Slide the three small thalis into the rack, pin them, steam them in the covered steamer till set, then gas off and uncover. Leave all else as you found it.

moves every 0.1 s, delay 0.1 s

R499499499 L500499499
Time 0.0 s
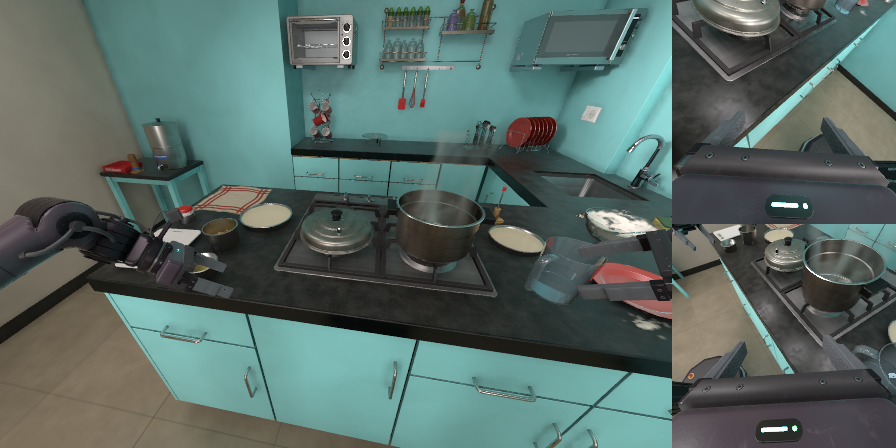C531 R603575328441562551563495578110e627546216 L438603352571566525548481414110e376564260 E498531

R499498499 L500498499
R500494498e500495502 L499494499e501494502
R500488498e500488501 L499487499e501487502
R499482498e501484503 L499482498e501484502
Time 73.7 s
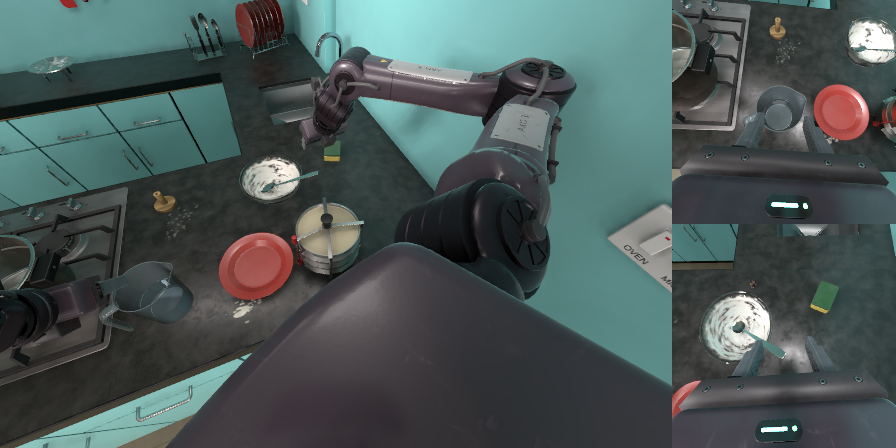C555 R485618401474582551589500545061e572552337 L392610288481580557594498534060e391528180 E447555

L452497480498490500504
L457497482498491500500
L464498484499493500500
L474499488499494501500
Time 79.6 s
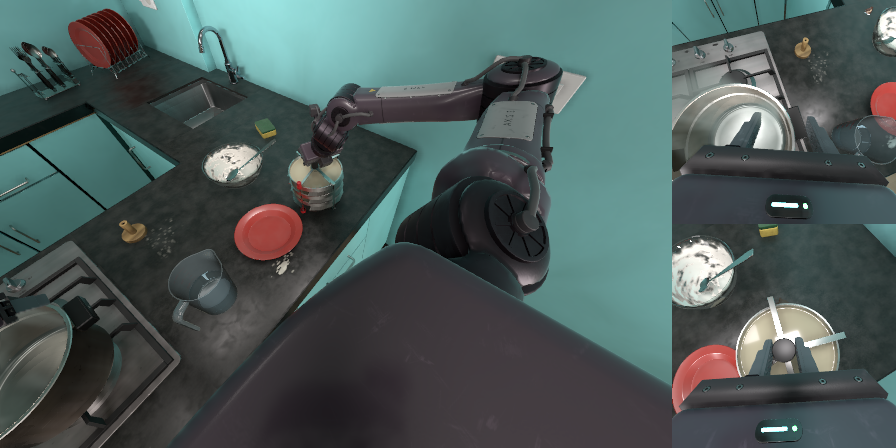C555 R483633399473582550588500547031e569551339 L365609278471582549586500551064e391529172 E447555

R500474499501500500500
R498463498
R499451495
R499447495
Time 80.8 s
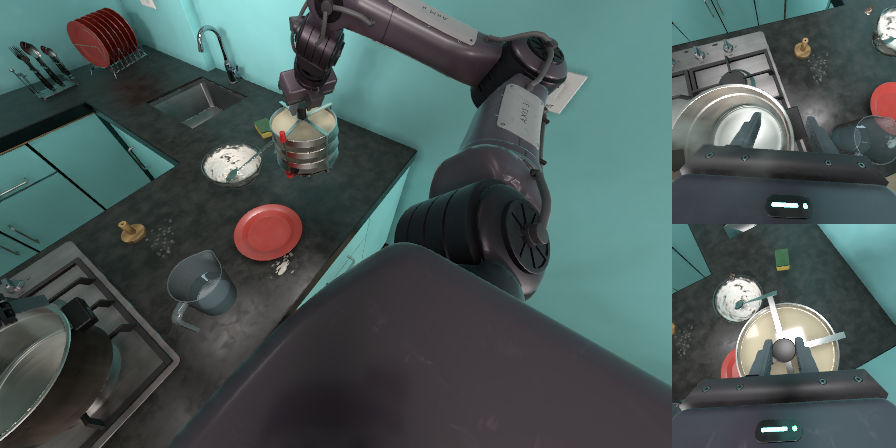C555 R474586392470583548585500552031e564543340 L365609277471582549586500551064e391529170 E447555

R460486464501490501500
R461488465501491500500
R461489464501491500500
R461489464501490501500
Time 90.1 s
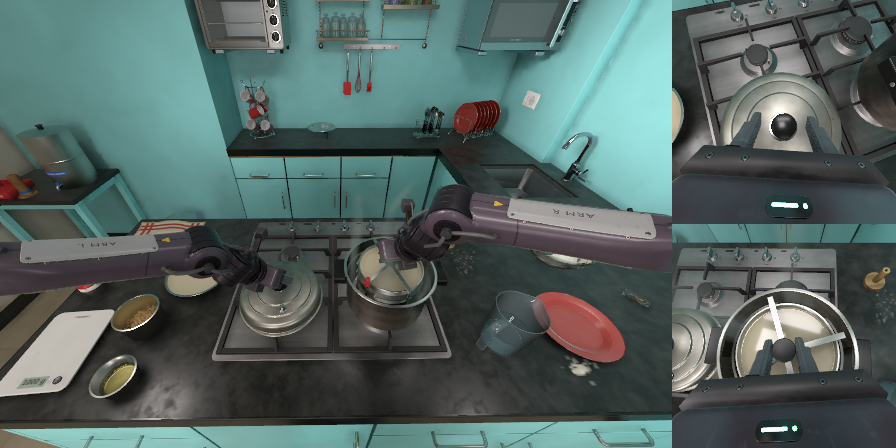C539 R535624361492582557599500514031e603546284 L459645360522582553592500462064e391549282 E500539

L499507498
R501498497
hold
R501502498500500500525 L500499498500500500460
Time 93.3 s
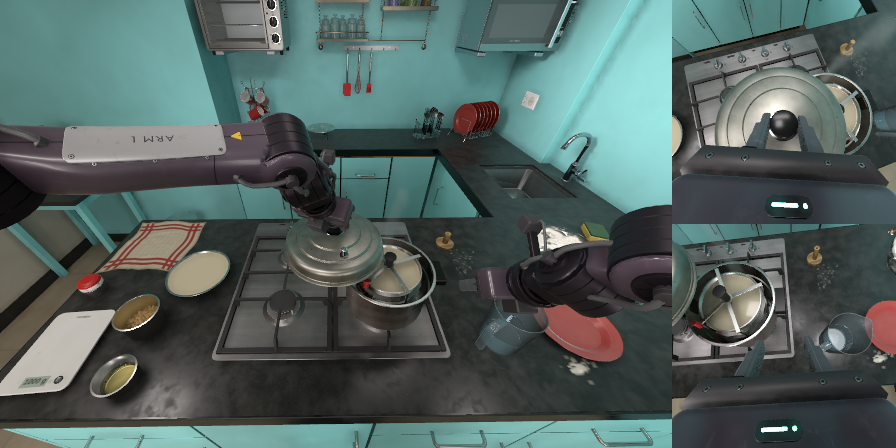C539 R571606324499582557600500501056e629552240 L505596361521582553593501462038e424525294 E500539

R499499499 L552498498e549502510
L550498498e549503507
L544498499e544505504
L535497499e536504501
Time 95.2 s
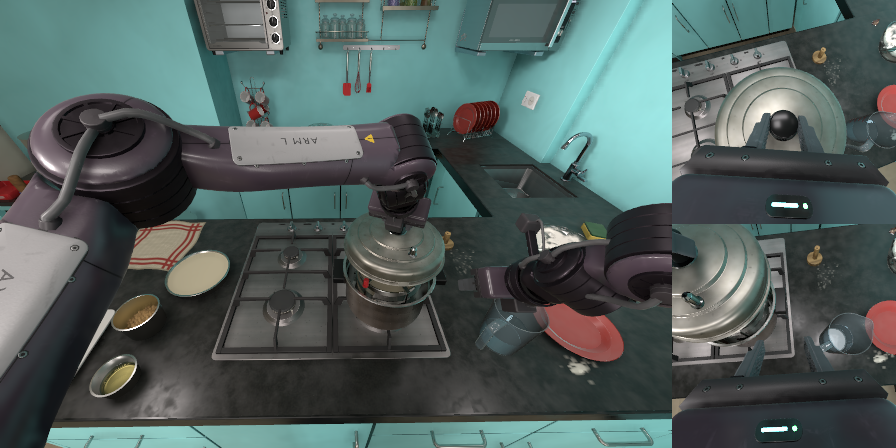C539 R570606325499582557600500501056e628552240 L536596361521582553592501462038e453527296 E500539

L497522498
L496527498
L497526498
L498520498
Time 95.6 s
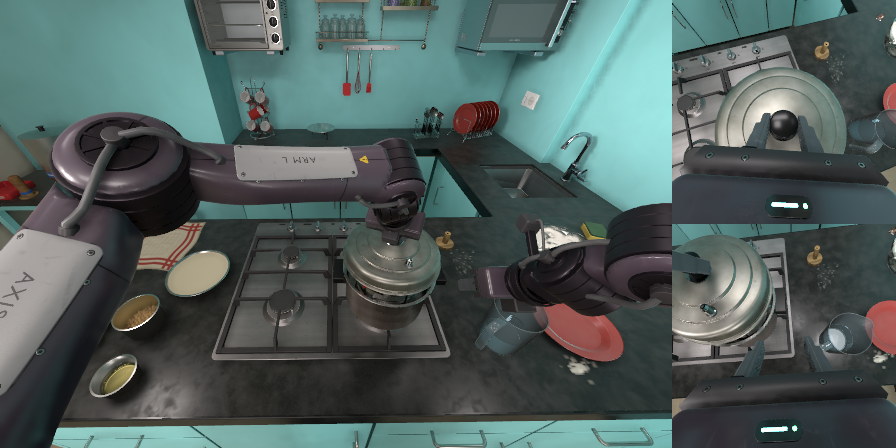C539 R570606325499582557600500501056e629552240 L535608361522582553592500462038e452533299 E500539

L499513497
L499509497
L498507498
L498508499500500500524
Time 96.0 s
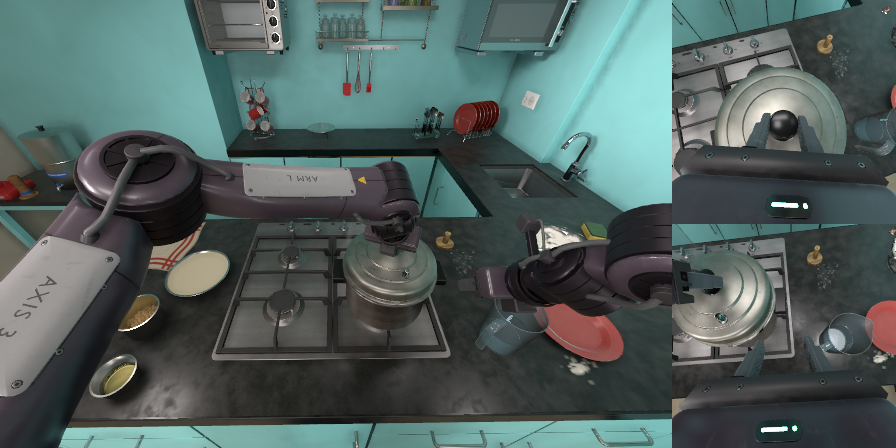C539 R570606325499582557600500501056e628552240 L535614361522582553592500462038e452535299 E500539

hold
hold
hold
L498501499
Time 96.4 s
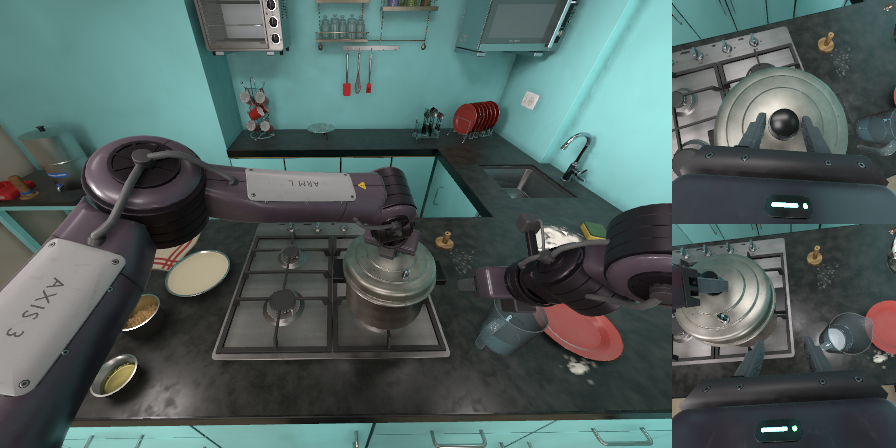C539 R570606325499582558600500501056e628552241 L535616361522582553592500462062e453537300 E500539

hold
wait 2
L497500499
L497493497
L496483494
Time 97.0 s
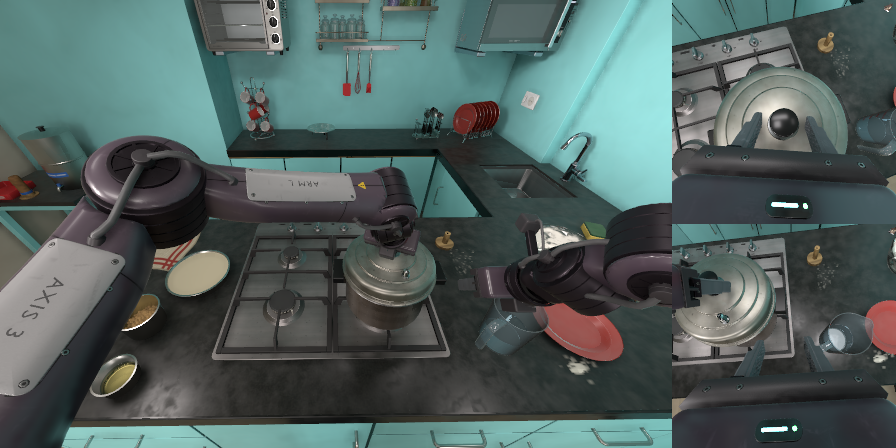C539 R570606325499582557600500501056e628552241 L535615361522582553592500462062e452536300 E500539

L495472489
L492467481
L486475468e483481494
L481487456e478484494
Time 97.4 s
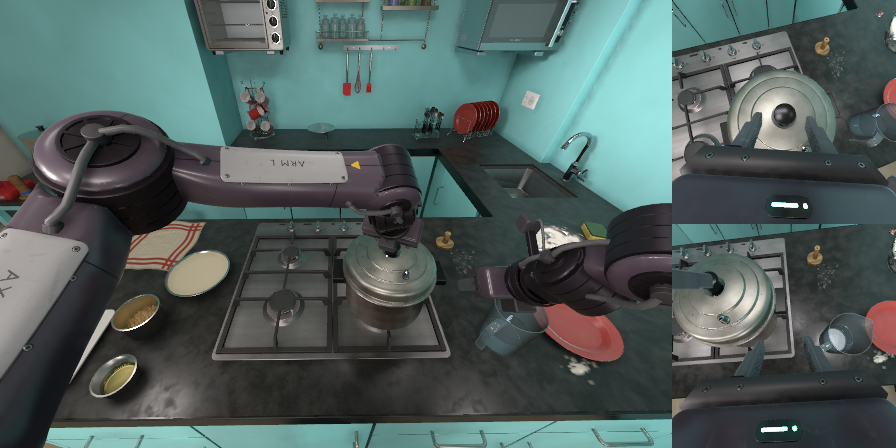C539 R570606325499582557600500501056e628552240 L532603352522582553592500462062e446528298 E500539

L476494451e476488495
L471497453500499500500
L463499461500497500500
L455501470500496500500
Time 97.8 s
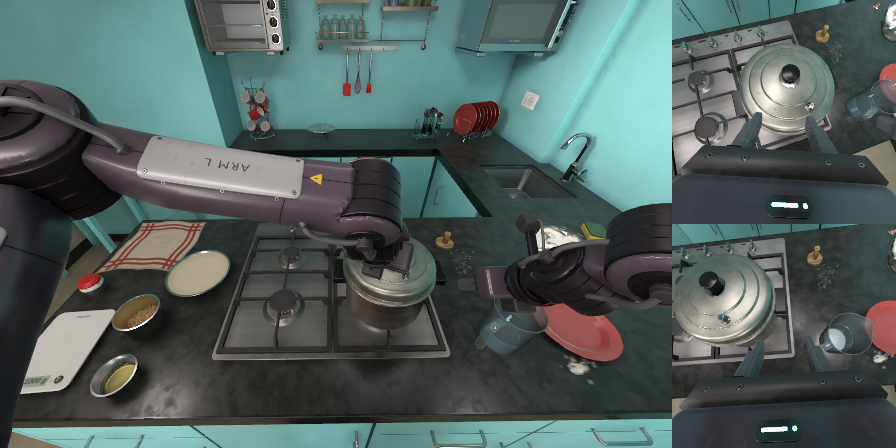C539 R570606325499582558600500501056e629552241 L521601335522582554593500463062e437524296 E500539

L449502481499495500500
L445502490499494500500e457501488
L443503495500493500500e455502484
L443503496500493500500
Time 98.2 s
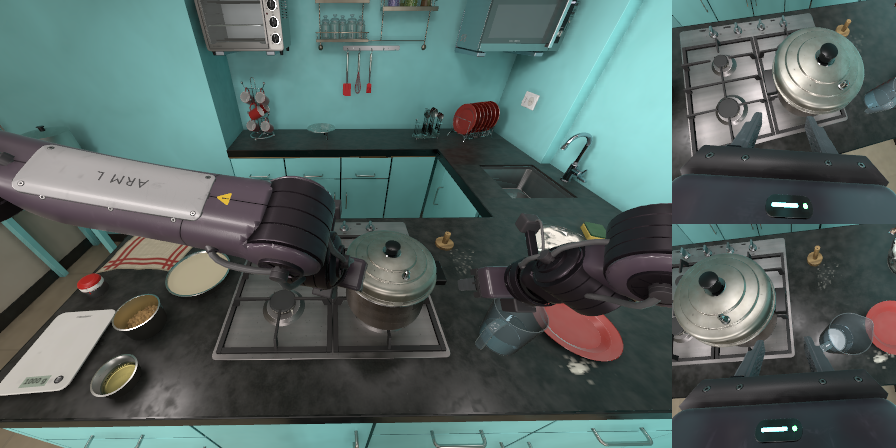C539 R571606325499582557600500501056e629552241 L499602328518582555596499470062e419524292 E500539

L443503496500493501500
L444502496500494501500
L444503496499494500500
L444503496500493500500e456516464
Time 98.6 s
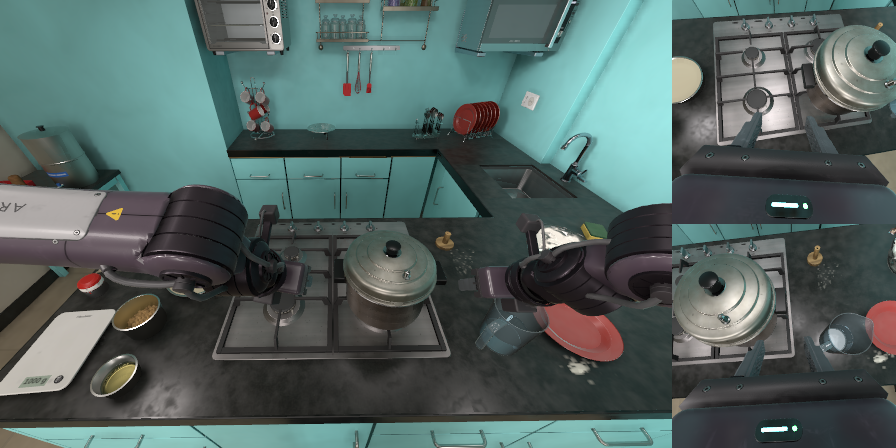C539 R571606325499582557600500501056e629552240 L471604327511582556598499481062e392530278 E500539

L443503496500493500500e460518459
L444502497500493500500
L444502496500493501500
L446502496500494501500
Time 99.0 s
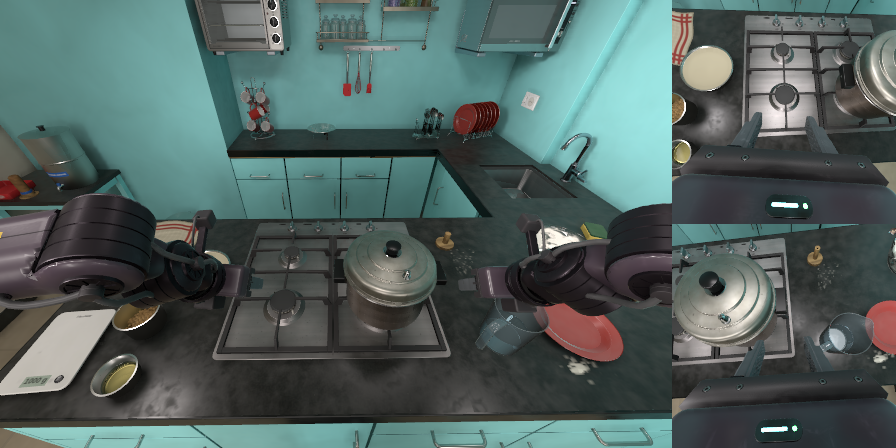C539 R571606325499582557600500501056e629552240 L446605326505582557600499492062e376541258 E500539

L451502497500494500500
L458502497500495500500
L470501498500496500500
L480500498500497500500
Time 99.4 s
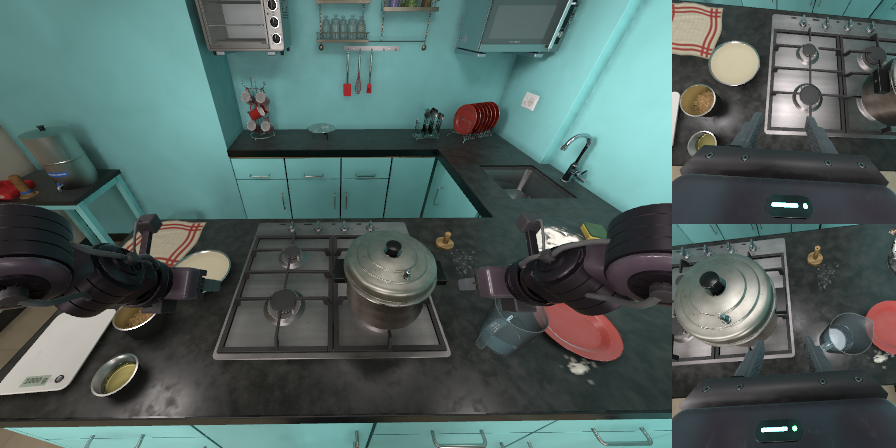C539 R571606325499582558600500501056e630552241 L429606325502582558600499498062e370550243 E500539

L490499499
hold
hold
hold
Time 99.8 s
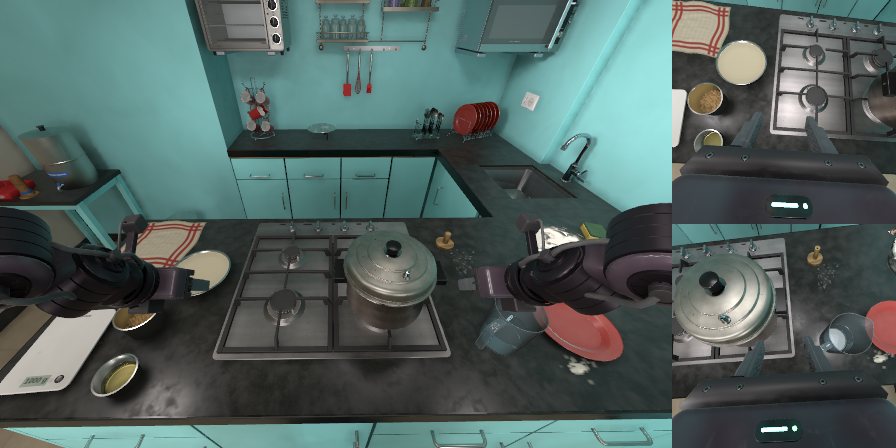C539 R571606325499582557600500501056e629552241 L425606325501582557600499500062e368554239 E500539

hold
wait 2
L501500498
hold
hold
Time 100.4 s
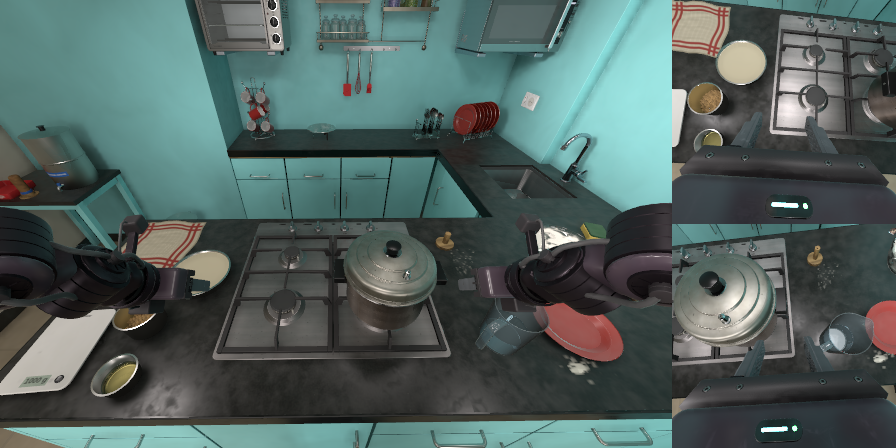C539 R571606325499582557600500501056e629552241 L426606325501582558600499500062e368553239 E500539

hold
L500499499 E507500
E528498
E560496
E593495
E620493
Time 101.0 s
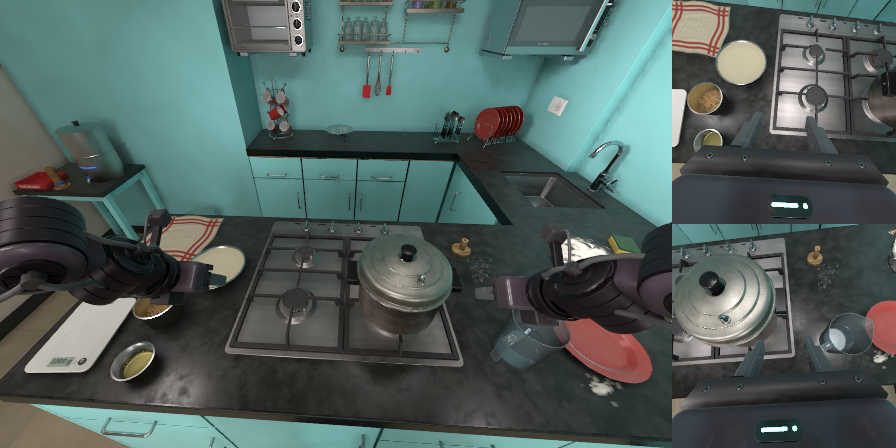C538 R586607313508582557599500485056e630553220 L442607335510582557599499485062e372554259 E509538

E635492
E638492
E627493
E603494
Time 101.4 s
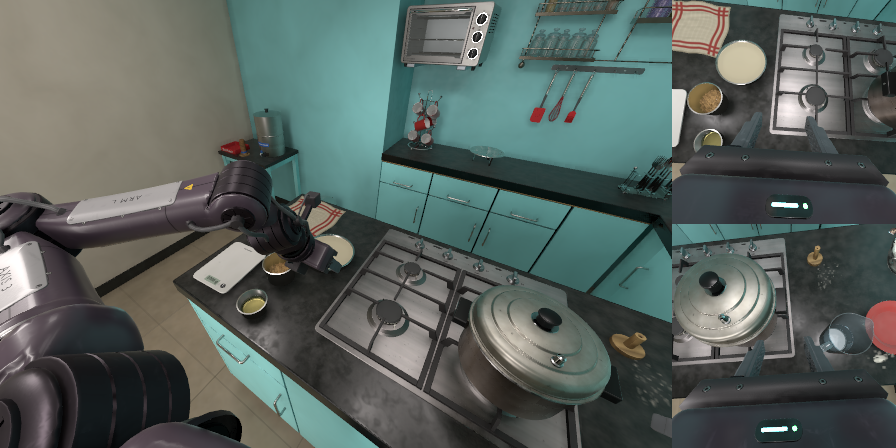C537 R620607251538582543575500433056e606553149 L512607348539582542574499433062e412554323 E542537

E570496
hold
hold
hold
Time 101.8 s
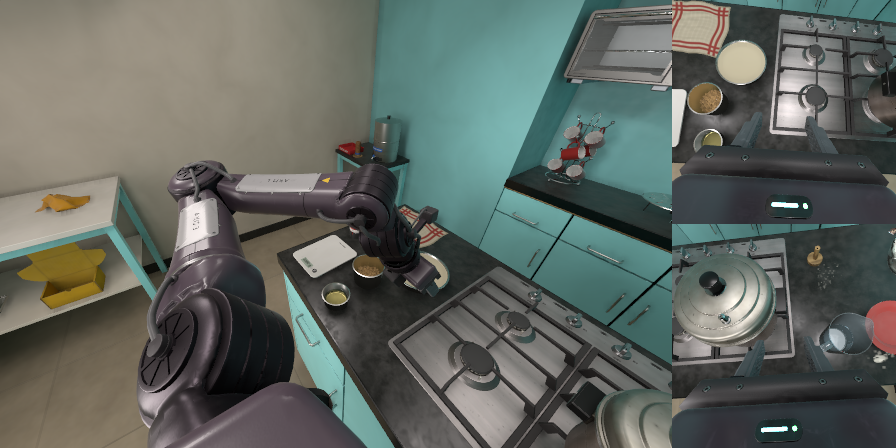C536 R622608213549582530551500414056e579554120 L548608338550582529551499414062e445555344 E560536

hold
hold
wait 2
E493500
E471502
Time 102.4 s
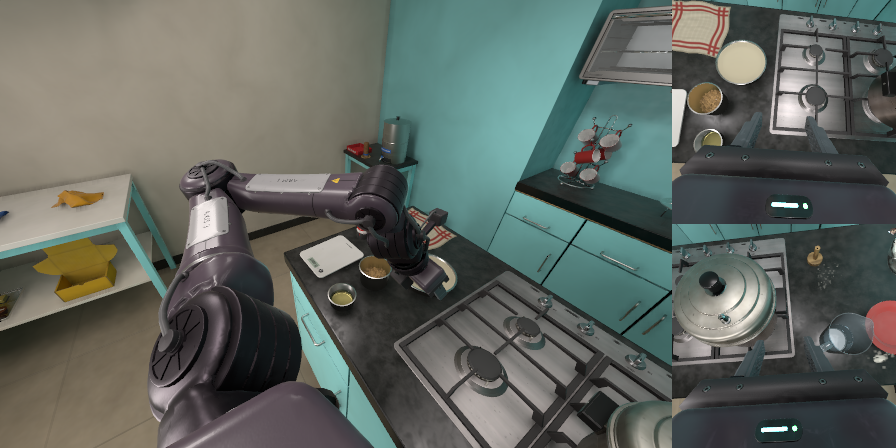C535 R622608213549582529551500414056e579554120 L549608338550582528550499414062e446555344 E560536

E440504
E407505
E380507
E365508
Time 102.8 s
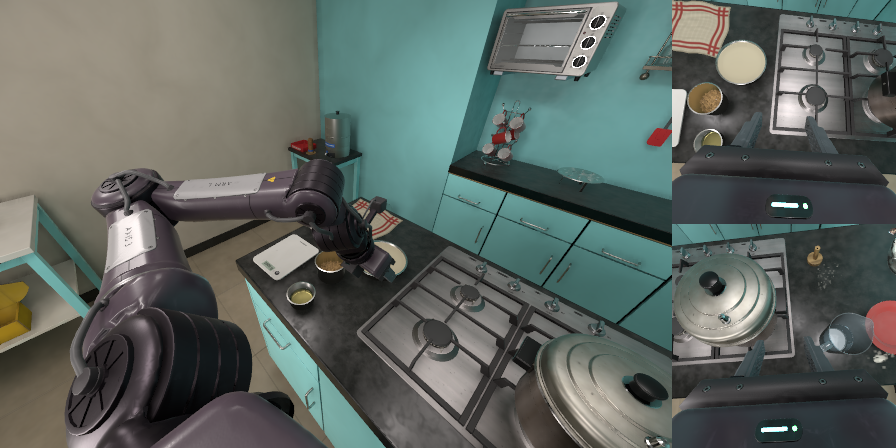C537 R619607256536582544577500436056e609553153 L507607348537582544577499436062e408554319 E540537

E362508
E373507
E396506
E430504
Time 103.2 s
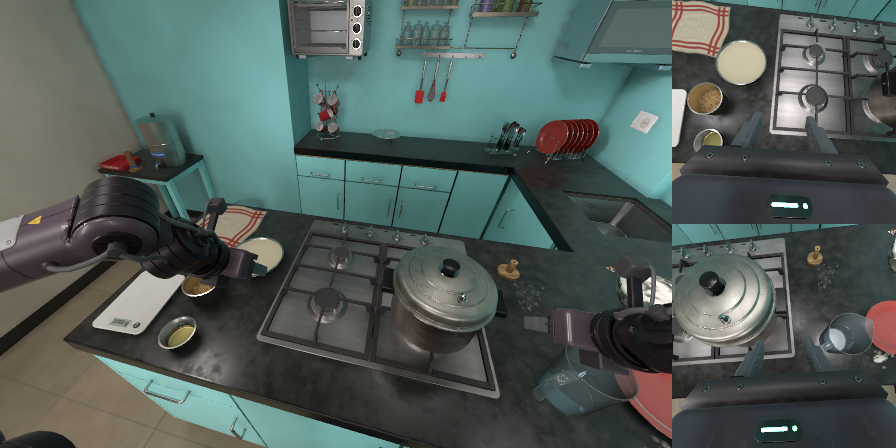C539 R583606315507582557599500488056e630553224 L439606333508582557599499487062e371554255 E507539

hold
hold
hold
hold
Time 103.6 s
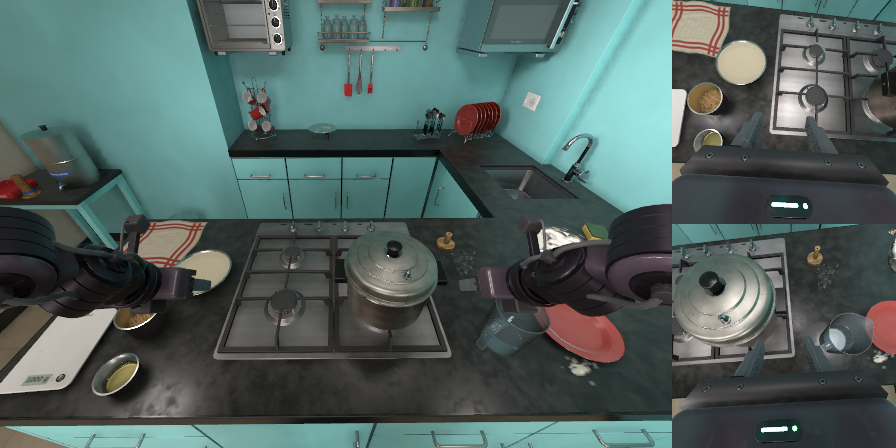C539 R571606325499582557600500501056e629552241 L426606325501582558600499500062e369553239 E500539

hold
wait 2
R494499505
R487499512500499500503
R478499521500498500500
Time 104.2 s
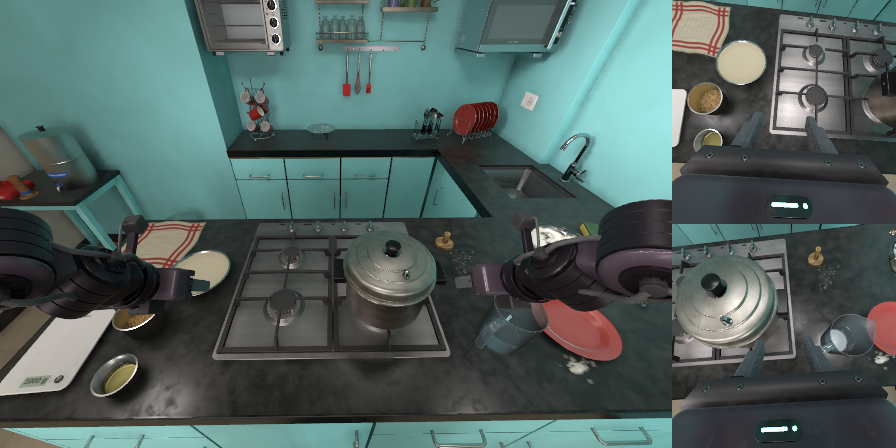C539 R568606328499582557600500501056e628550246 L426606325500582558600499500062e368553239 E500539

R472499528500497500505
R466498533500496500500e479480545
R463498536500496500507e473481547
R462497537501496500500e470484544
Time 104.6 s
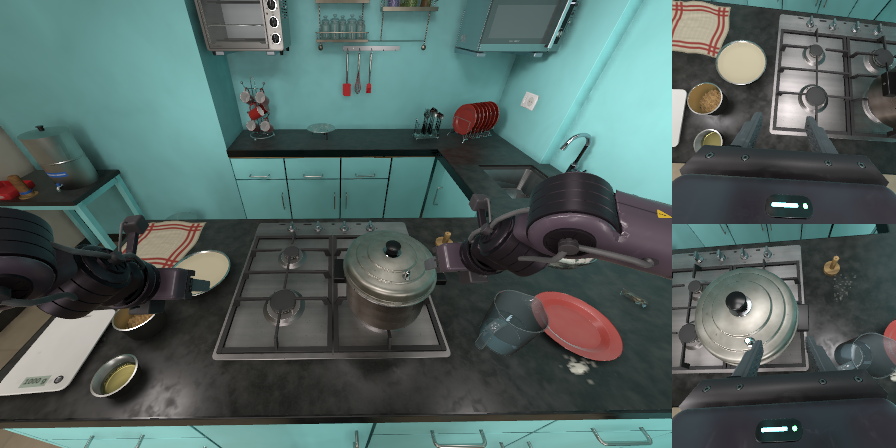C539 R554606343496582557600500507064e619542265 L426606325500582557600499500062e369553239 E500539

R462498535501495500500
R466497532500496500500
R472498527500497500500
R480498520501497500500
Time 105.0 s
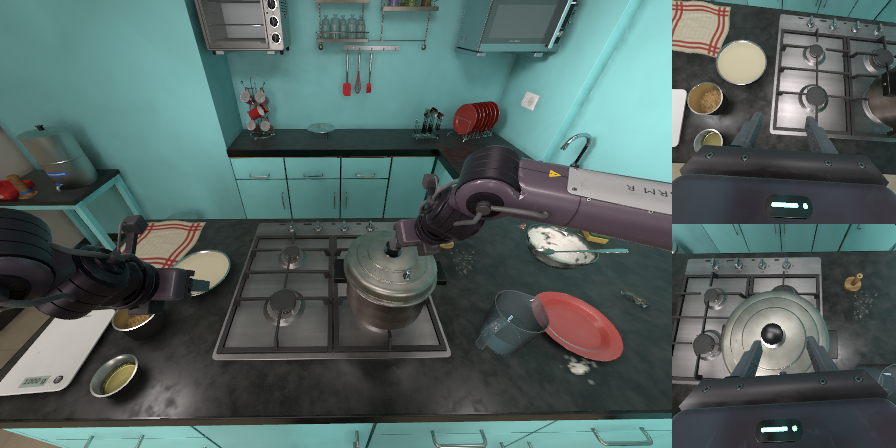C539 R539605358493582556599500512064e606538280 L426606324501582558600499500062e369553238 E500539

R487499513501498501503
R494499506
hold
hold
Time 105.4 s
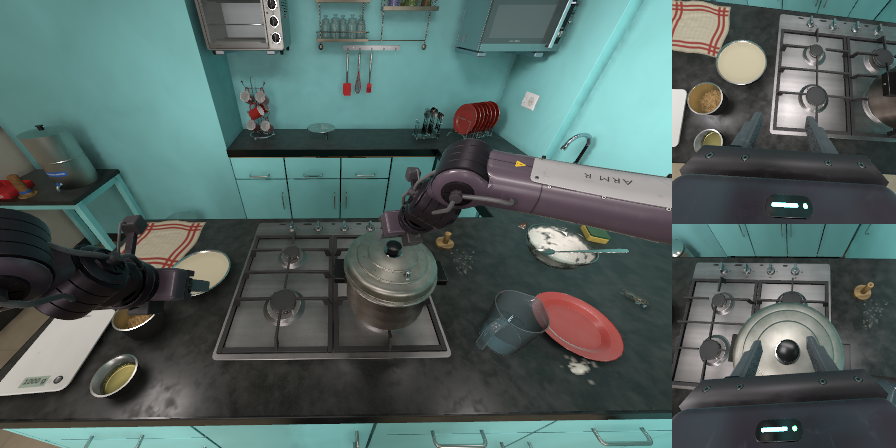C539 R535605362492582557599500514067e603538283 L426606324501582558600499500062e369553238 E500539

hold
hold
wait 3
R502499498
R503499498
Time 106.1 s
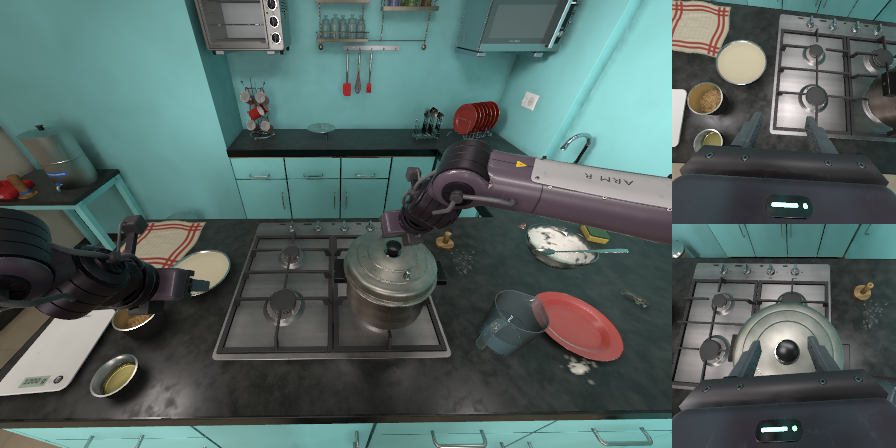C539 R535605362492582557599500514067e603538283 L426606324501582558600499500062e369553238 E500539

hold
hold
hold
R501505499
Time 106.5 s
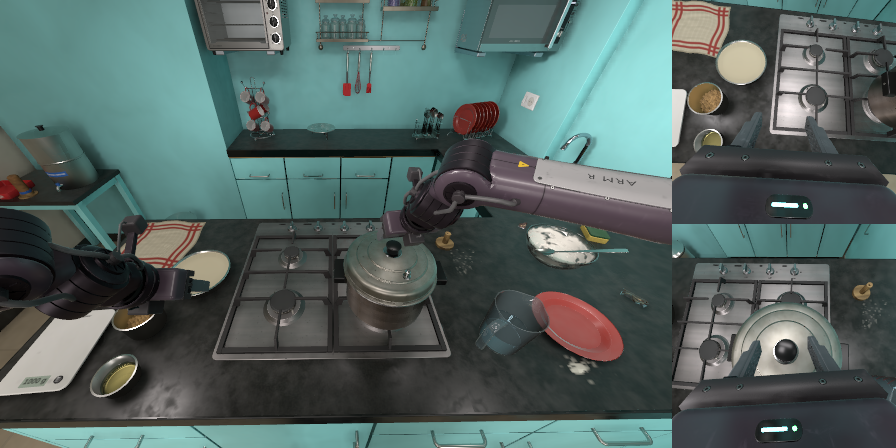C539 R536605362492582557599500514067e604538283 L426606324501582558600499500062e369553238 E500539

R501511499499500500500
R502516498
R501518498499499501500
R502515499499499501500
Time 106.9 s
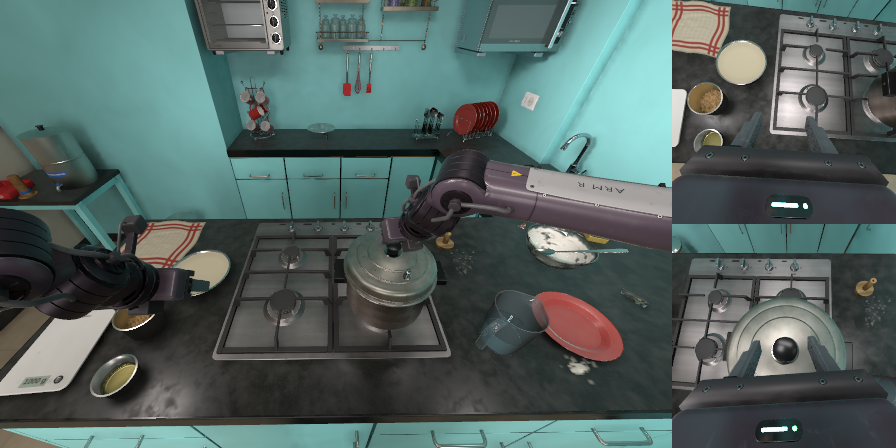C539 R536612362491583556599501515067e604541283 L426606324501582558600499500062e369553238 E500539

R502511499499500501500
R501506498
hold
hold
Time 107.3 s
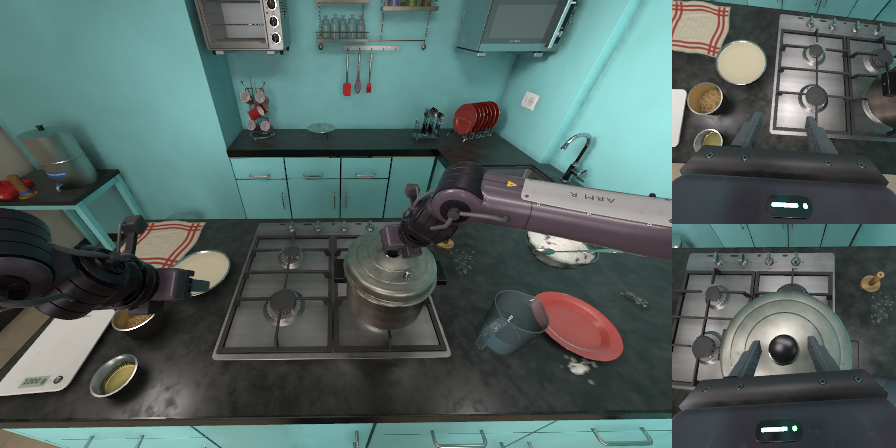C539 R536615362490583555599502515067e604543284 L426606324501582558600499500062e369553238 E500539

R501499499500500500460
R501499499500500500460
R501499499500500500460
hold
R500499499500500500460
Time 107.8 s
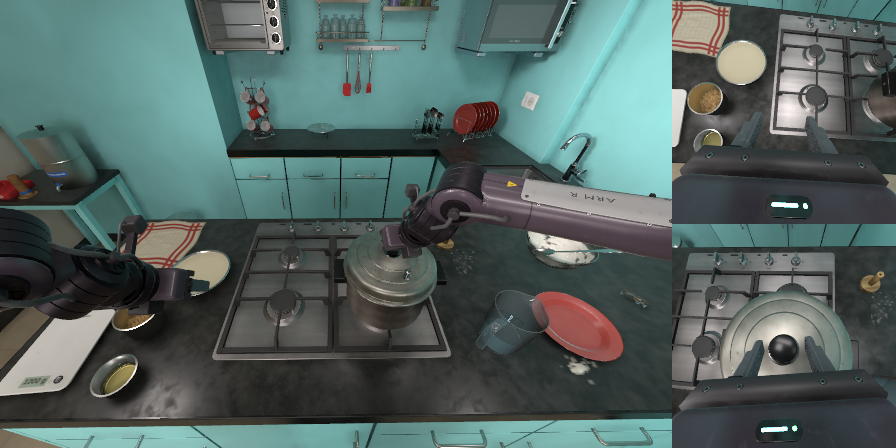C539 R536615362490583555599502515051e604543284 L426606324501582558600499500062e369553238 E500539

R500499499500500500460
R501499499500500500490
R501498498500500500490
R501498498500500501490
hold
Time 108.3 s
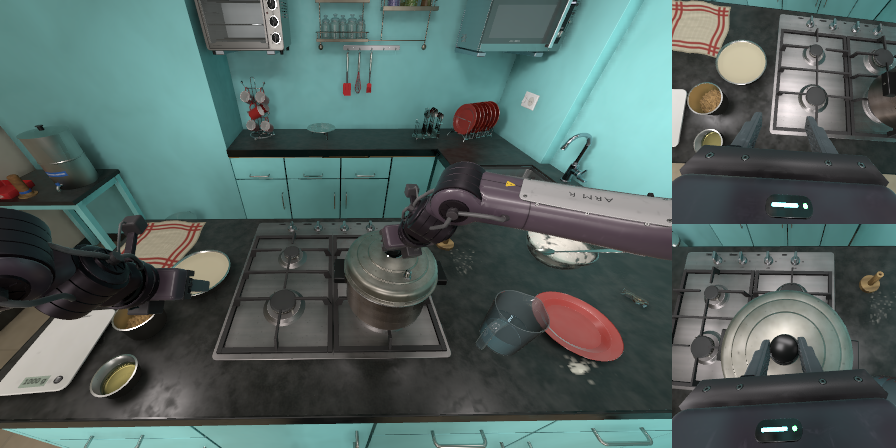C539 R536615361491583554599501515038e604543284 L426606324501582557600499500062e369553238 E500539

hold
R500496499501500499500
R500493499502500499500
R500491499502500499500
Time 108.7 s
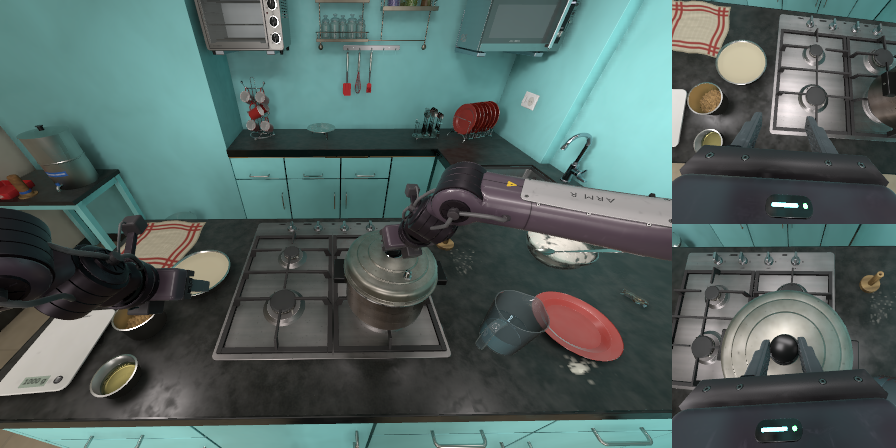C539 R536615362491583555599501515038e604542284 L426606324501582558600499500062e369553238 E500539

R500492498
R500494498501500500500
hold
hold
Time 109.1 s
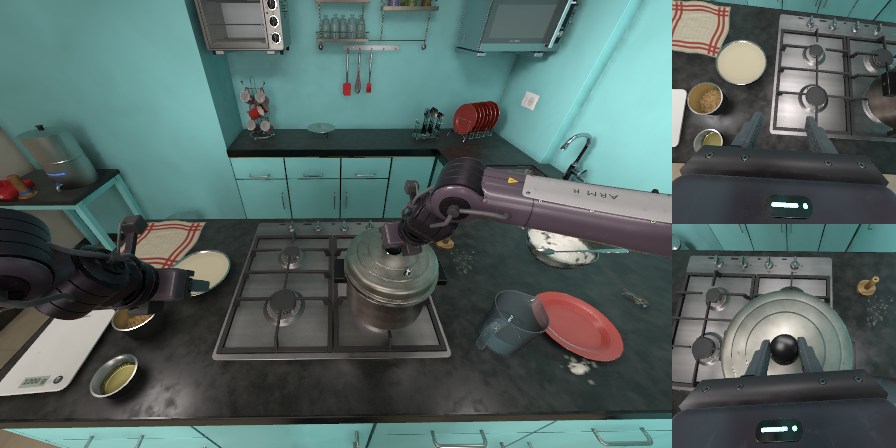C539 R536612362492582556599500515038e604541283 L426606324501582558600499500062e369553238 E500539

hold
R501502499
R500505498
R500506498e498501502
